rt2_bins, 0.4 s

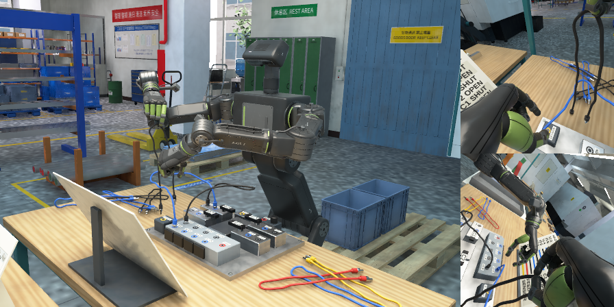R 506 -95 362, 19 26 -95, 33 89 31, 0, tips 17 34 107, 19 50 108, 7 45 63, -10 43 56, -22 42 51. L 547 36 226, -35 -35 -87, -70 71 0, 15, tips 15 -26 124, 15 -68 126, 6 -43 74, -10 -40 66, -21 -39 60. Base. Camera 1358 1113 612, -69 -69 -23, -71 70 3

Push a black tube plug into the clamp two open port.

0 128 128 128 128 128 128 255 128 128 128 128 128 128 128 128 128 128 128 128 128 128 128 128 128 128 128 128 128 216 128 128 128 128 128 128 128 128 128 128 128 128 128 128 128 128 128 128
